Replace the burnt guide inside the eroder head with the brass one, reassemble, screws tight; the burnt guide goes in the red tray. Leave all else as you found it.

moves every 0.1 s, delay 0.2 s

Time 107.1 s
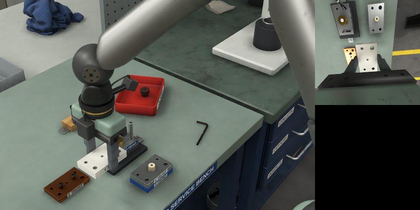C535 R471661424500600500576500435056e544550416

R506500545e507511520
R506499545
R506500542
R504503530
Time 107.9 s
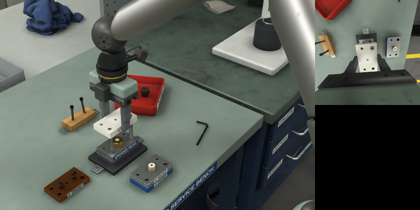C535 R475663456500600500576500435056e549558430

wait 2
R500500499
R500502499
R500503499
R500503500
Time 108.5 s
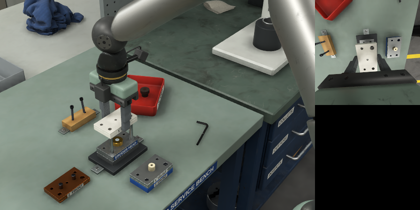C535 R475663456500600500576500435056e549558430

R501504500
R501504500
R500505500
R500504500
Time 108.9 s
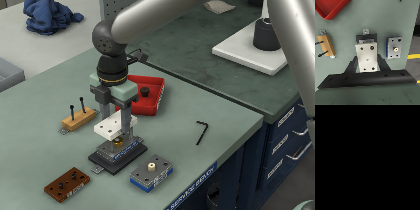C535 R475664456500600500576500435056e549559431

R500502500
hold
hold
R500507500
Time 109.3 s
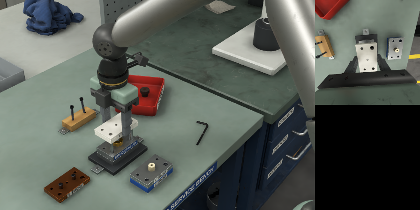C535 R475666456500600500576500435056e548560431

R500514500
R500517500
R500516499
R500515499
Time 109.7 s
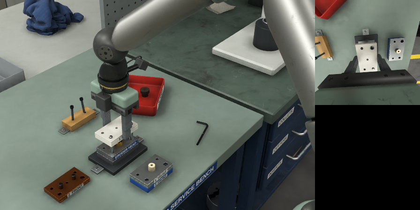C535 R475670456500600500576500435056e547561432

R500511500500500499500
R500505500
R500502500500500500516
hold
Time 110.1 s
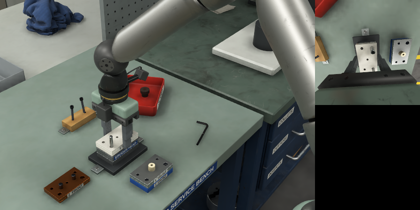C535 R475676456500600500576500435056e545564434

hold
hold
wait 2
R500488500
R499476499
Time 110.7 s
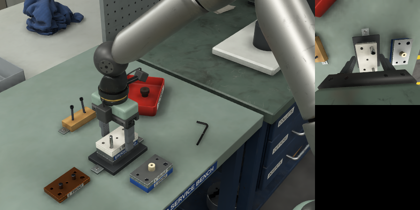C535 R475677456500600500576500435072e545564434

R495466494
R488464489500500500503
R477477478
R468493468500500500506e480504493
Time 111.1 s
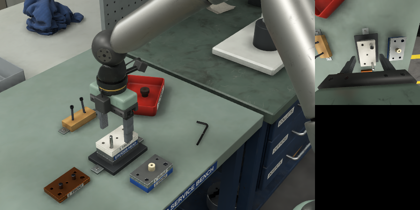C535 R474668455500600500576500435072e547560431

R463500464
R464501465
R465505465500499500500
R468512469
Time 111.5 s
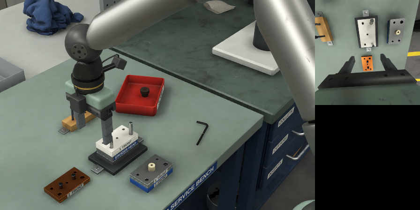C535 R461662442500600500576500435078e540560426

R479525480
R491534491500500500503
R498531498
R500523499
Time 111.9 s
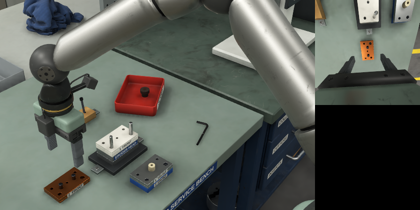C535 R448668430501600500576500435078e527566423

R500512500
hold
R500500500
hold
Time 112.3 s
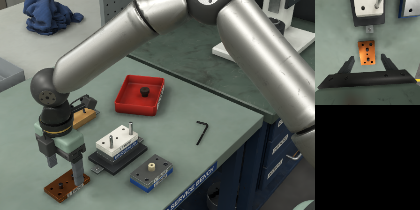C535 R447678429501600500576500435081e524571425

hold
hold
R500511500500500500495
R500521500500500500491
R500521500
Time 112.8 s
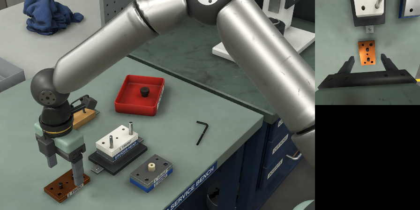C535 R447678429500600500576500435080e524571425

R500515499
R500509499
R500503500
hold
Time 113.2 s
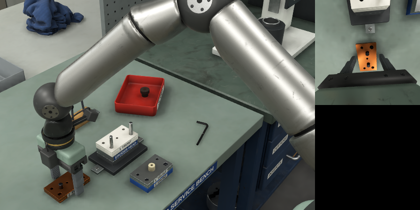C535 R448687429501600500576500435072e521575426

R500500501500500500467
hold
R500500500
hold
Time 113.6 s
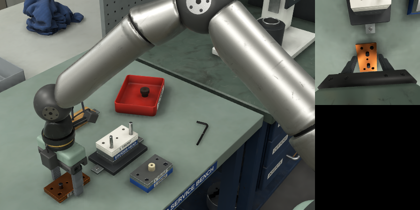C535 R447687429501600500576500435055e520575426

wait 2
R500492500
R500482500
R500470500
R500462500
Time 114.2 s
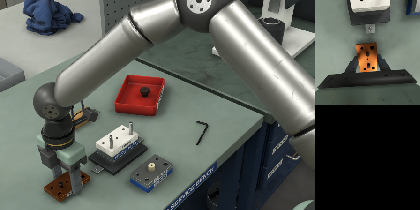C535 R447685429501600500576500435056e521575426

R500458500e515483497
R503460502e516484498
R511468511e519484499
R519475519
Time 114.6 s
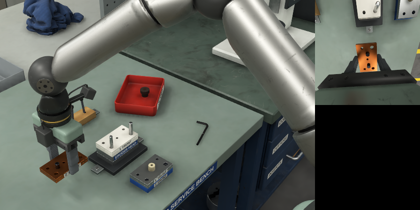C535 R448669429501600500576500435056e526568424

R526486527
R530495530
R531499530500501500500
R531499530
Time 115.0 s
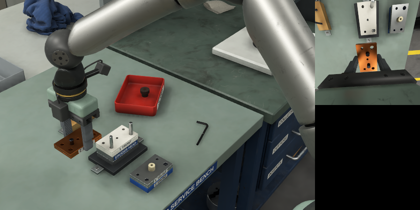C535 R457661438500600500576500435056e535561424

R530499530
R527499528
R520502520
R512505511
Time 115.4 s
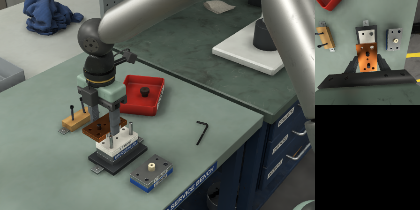C535 R471661451500600500576500435056e545559428

R505504504500500500500
hold
hold
R500498500
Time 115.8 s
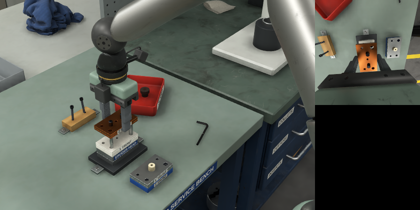C535 R475663456500600500576500435056e549558430

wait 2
R500499500
R500501500
R500503500
R500503500
R500503500
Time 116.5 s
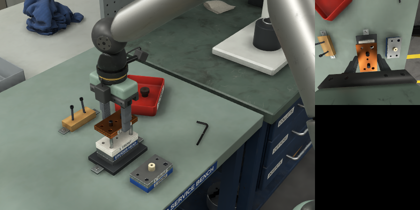C535 R475663456500600500576500435056e549559430

R500503500
R500503500
R500502500
R500502500
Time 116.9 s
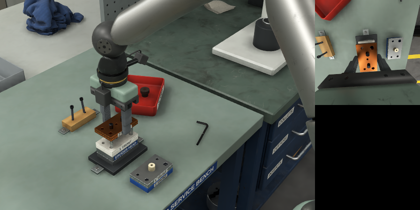C535 R475666456500600500576500435056e548560431

hold
hold
hold
R500505500
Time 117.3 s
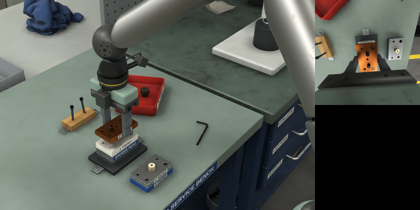C535 R475667456500600500576500435056e548560431

R500512500
R500513500
R500510500
R500505500
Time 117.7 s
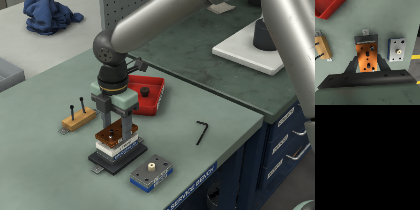C535 R475671456500600500576500435056e547561432

R500502500500500500516
hold
hold
hold
